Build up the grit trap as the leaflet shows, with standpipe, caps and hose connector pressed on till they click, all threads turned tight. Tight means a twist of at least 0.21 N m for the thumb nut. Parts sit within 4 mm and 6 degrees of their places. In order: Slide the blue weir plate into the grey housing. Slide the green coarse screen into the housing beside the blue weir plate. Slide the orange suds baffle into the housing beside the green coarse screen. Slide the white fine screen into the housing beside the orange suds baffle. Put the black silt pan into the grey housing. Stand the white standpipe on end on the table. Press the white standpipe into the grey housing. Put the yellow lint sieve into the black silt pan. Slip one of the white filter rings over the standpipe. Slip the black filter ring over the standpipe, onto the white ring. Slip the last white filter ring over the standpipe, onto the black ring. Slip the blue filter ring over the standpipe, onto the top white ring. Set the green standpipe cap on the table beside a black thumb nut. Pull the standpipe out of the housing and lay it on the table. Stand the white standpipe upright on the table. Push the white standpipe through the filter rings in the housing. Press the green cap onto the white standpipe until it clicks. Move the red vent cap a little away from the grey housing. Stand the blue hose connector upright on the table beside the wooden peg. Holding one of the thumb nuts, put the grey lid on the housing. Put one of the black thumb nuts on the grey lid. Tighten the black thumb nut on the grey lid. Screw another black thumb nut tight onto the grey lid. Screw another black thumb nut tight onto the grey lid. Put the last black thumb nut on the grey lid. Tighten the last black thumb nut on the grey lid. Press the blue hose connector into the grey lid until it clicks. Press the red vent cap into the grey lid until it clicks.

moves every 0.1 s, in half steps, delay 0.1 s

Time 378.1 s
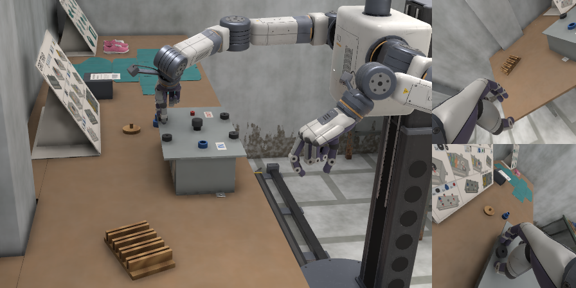C524 R462657654500600500482500598043t515518624i524575626m506576625r490540566l479539559e515603696 L555635527500600500598500518042t515482624i524424626m507425626r490460566l478460559e658607529

hold
R501500502500478500500e496488522 Le500498500
R501500502500458500500
R501500502500450500500
R500500500500450500500
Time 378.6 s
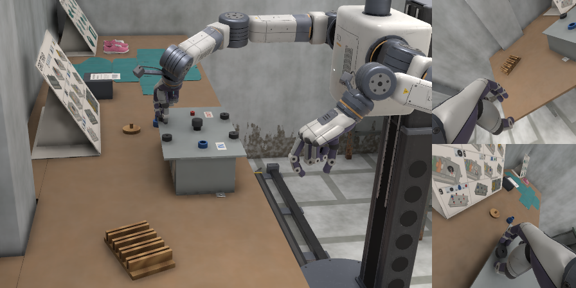C524 R462657654500600500459500591043t515518624i524575626m506576625r490540566l479539559e514600703 L555635527500600500598500518042t515482624i524424626m507425626r490460566l478460559e659607529

R500500500500448500500
R500500500500450500500e498482549
R500500500500448500500
R500500500500450500500
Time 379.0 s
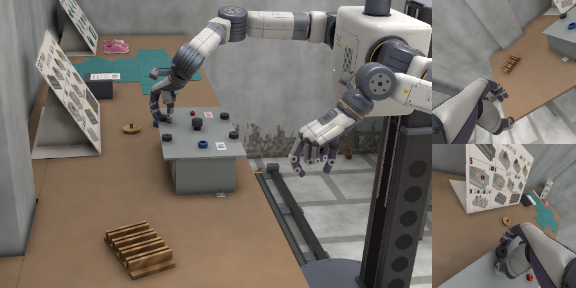C524 R462657654500600500427500569043t515518624i524575626m506576625r490540566l479539559e513597713 L555635527500600500598500518042t515482624i524424626m507425626r490460566l478460559e658607529

R500500500498450501500
R500500500498450501500
R500498500500450500500
R500500500500450500500e505492546
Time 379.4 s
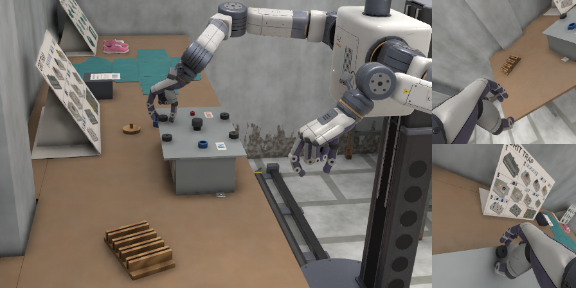C524 R462657654500600500409500541043t515518624i524575626m506576625r490540566l479539559e513597721 L555635527500600500598500518042t515482624i524424626m507425626r490460566l478460559e658607529

R500500500499450498500
R498500501499450498500
R498500501500450500500
R500500500498448501500e508500540
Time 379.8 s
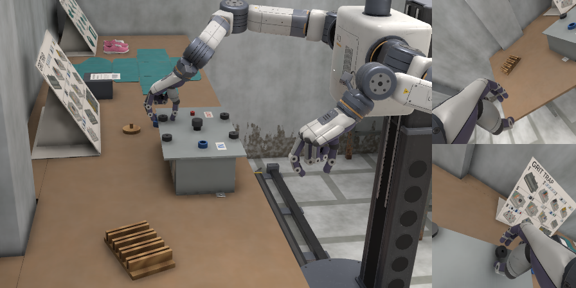C524 R462657654500600500400500505043t515518624i524575626m506576625r490540566l479539559e514596730 L555635527500600500598500518042t515482624i524424626m507425626r490460566l478460559e658607529

R500500500497450500500
R500500500499450498500
R500502500500450500500
R498500501500448500500
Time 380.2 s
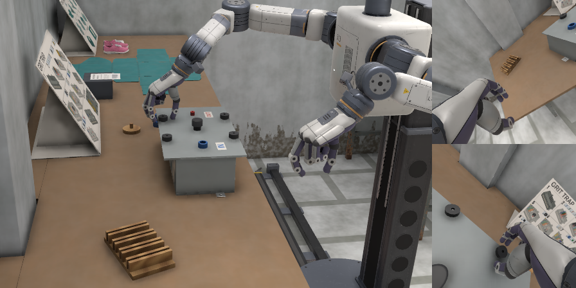C524 R462657654500600500405500468043t515518624i524575626m506576625r490540566l479539559e516597738 L555635527500600500598500518042t515482624i524424626m507425626r490460566l478460559e659607529

R500500500500448500500e509498526
R500498500498454501500
R500498500498472501500
hold
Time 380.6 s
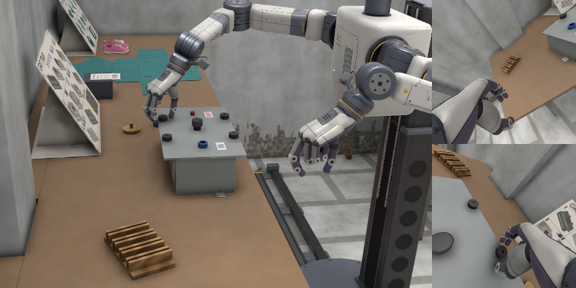C524 R462657654500600500422500437043t515518624i524575626m506576625r490540566l479539559e518597743 L555635527500600500598500518042t515482624i524424626m507425626r490460566l478460559e659607529

hold
hold
R502500499502498499500t500505500i500494500m500495500
R503502500
Ri500494500m500495500
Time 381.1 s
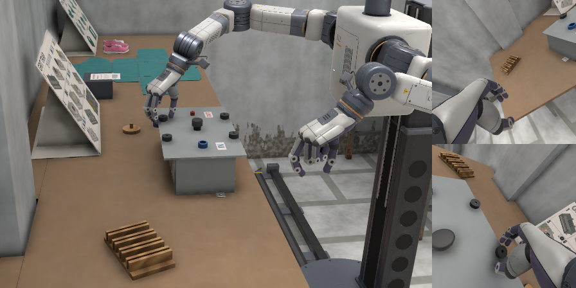C524 R462657654500600500424500435041t515519624i524574626m506575625r490540566l479539559e518597744 L555635527500600500598500518042t515482624i524424626m507425626r490460566l478460559e658607529

Rt500504500i500494500m500495500
R500500500t500504500i500494500m500495500
Rt500504500i500493500m500495500
Rt500504500i500493500m500495500
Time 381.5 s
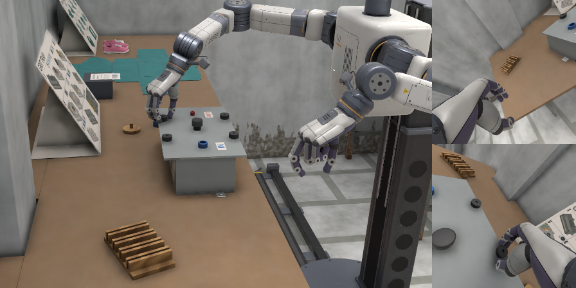C524 R463657654500600500424500435027t515524624i524565626m506568626r490540566l479539559e518597744 L555635527500600500598500518042t515482624i524424626m507425626r490460566l478460559e658607529

Rt500504500i500499499m500495500
Rt500504500m500499500
Rt500506498i499493498m500497498
Rt501517495i498486497m500491496r500500497l500500498
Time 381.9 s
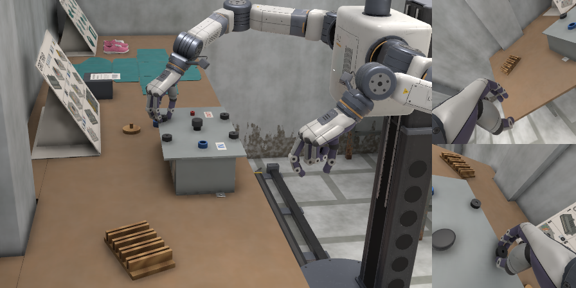C524 R463657654500600500424500435022t515528625i524564625m506565626r490540566l479539559e518597744 L555635527500600500598500518042t515482624i524424626m507425626r490460566l478460559e658607529

Rt502522493i498484496m500488495
Rt502523492i497484495m499487495r500500497l501500497
Rt503526490i497484494m499487494r500500497
Rt503529488i496483493m499486493l501501498
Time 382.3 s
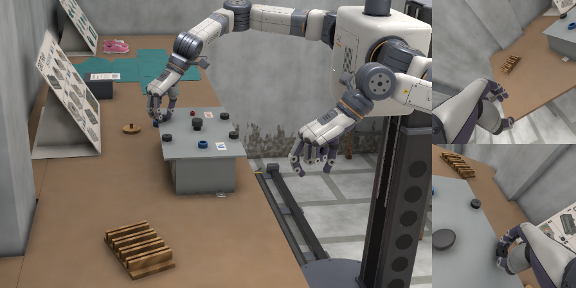C524 R462657654500600500424500435018t515529624i524561626m506563625r490540563l479539557e518597744 L555635527500600500598500518042t515482624i524424626m507425626r490460566l478460559e658607529

Rt503530488i497482493m500485493r500500497l500500498
R500500503499504498500r500500497l500500498
R500500503500524500500l500500498
R500500500500544500500r500501497l500501498
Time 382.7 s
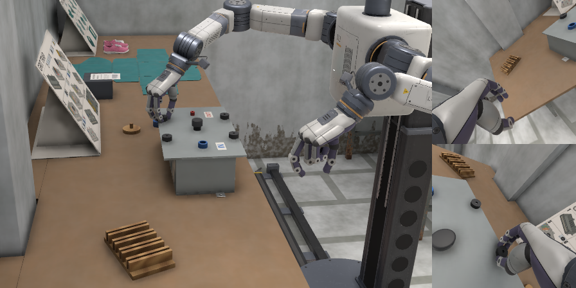C524 R462657654500600500423500436018t515529624i525560626m507563625r490540560l479540554e518598744 L555635527500600500598500518042t515482624i524424626m507425626r490460566l478460559e658607529

R500500500500554500500
R501500502500556500500t505527490i495485494m498486494l500501498
R501500502500556500500t506520493i496489496m499488495r499501499e491490468
R500500503502556499500l500501499
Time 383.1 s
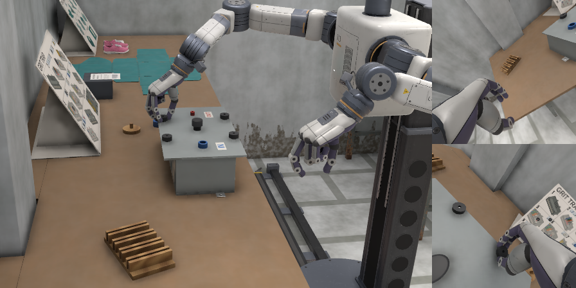C524 R463657654500600499406500467017t512530624i526559626m507564625r490541557l479541552e516597740 L555635527500600500598500518042t515482624i524424626m507425626r490460566l478460559e658607529

R500500503502558499500t508524492i496486495m500486494r500501499
R501500502502556499500t509527490i496485494m499485493r500502499
R501500502503556500500t509530488i496483493m498483492e491498450
R501500504503554500500t511530488
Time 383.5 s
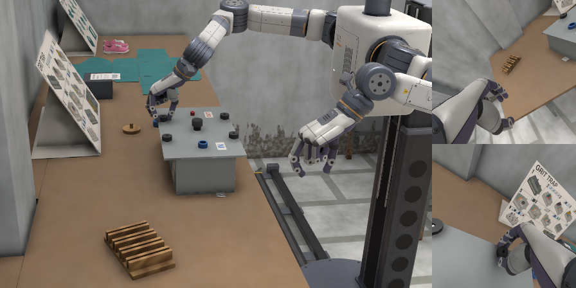C524 R462657654501600499401501513017t511530624i525559626m507565625r490543556l478542551e514596728 L555635527500600500598500518042t515482624i524424626m507425626r490460566l478460559e659607529

R501498504500544500500
R501498504500530500500t514529488m500484493
R501498504502522499500
R501498504502520499500
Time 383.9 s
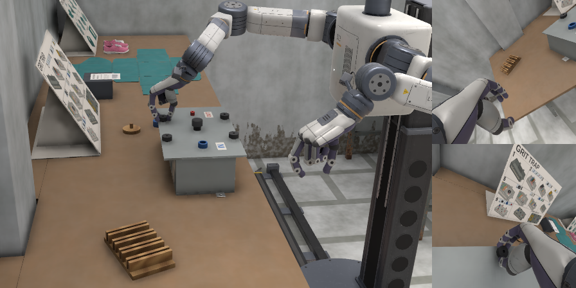C524 R462657654500600499408500538015t509531623i526559625m505563625r490543556l478542551e513596723 L555635527500600500598500518042t515482624i524424626m507425626r490460566l478460559e659607529

R501498504500520500500e499494480
R501498504500520500500t516529488i494483493
R501500502500492500500
hold
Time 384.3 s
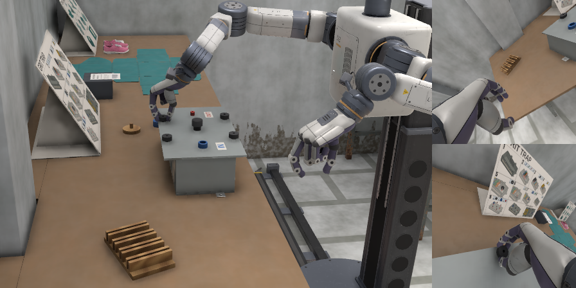C524 R462657654499600499413500550016t509531623i526559625m505564625r490543556l478542551e513596720 L555635527500600500598500518042t515482624i524424626m507425626r490460566l478460559e658608529

Rt517530487
hold
hold
R500500500500500500500
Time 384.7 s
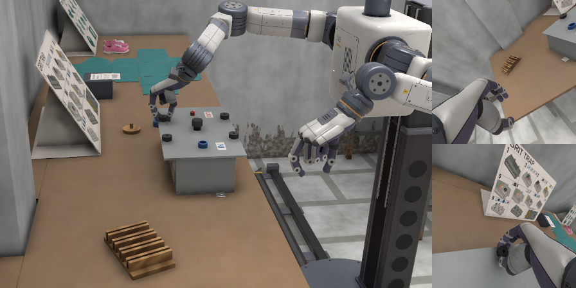C524 R462657654499600499410500544016t511531623i525560626m505564625r490543556l478542551e513596721 L555635527500600500598500518042t515482624i524424626m507425626r490460566l478460559e658607529

Rt516530487i495481492
hold
hold
R500500500500500500500
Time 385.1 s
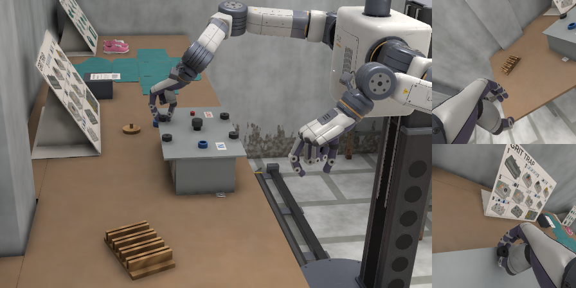C524 R462657654499600499410499543017t512530624i524560626m505564625r490543556l478542551e513596721 L555635527500600500598500518042t515482624i524424626m507425626r490460566l478460559e658607529

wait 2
Rt516530487
Rt512522492i497486495m501489495
R501500502502504499500t504507499i499496499m500496499
R503498503500506497500t500499500i500501500m500501500
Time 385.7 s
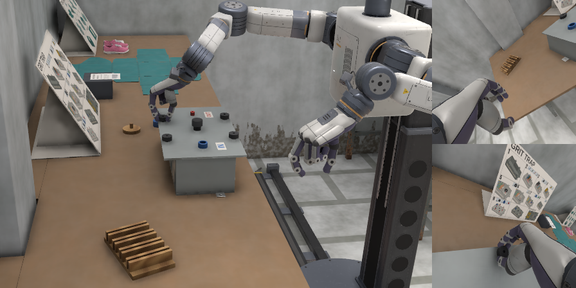C524 R462657653499600499409499542017t513530624i524560626m505564625r490543556l478542551e513596721 L555635527500600500598500518042t515482624i524424626m507425626r490460566l478460559e658607529

Rt500497500i499503500m500503500
R500500503t500495500i500506500m500505500
Rt502487500i499516499m501513500r500500503l500500503
Rt502489500i499516498m501510500r500498506l500499503
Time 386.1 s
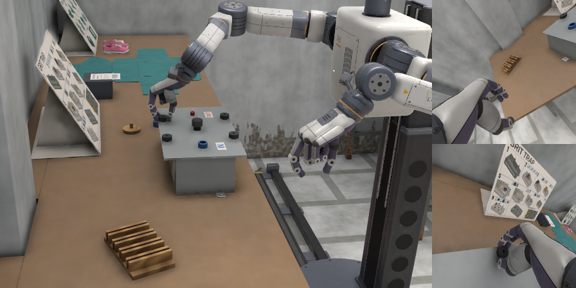C524 R462657654500600499411500545027t512526624i525565626m504569625r490543556l478542551e513596721 L555635527500600500598500518042t515482624i524424626m507425626r490460566l478460559e658607529

Rt502494500i499509499m501504500r500496505l501498506
Rt501500500i500501500m501499500r500498505l500499503
R502500499i500497501r500501503l500500503
Rr500501503l500500502
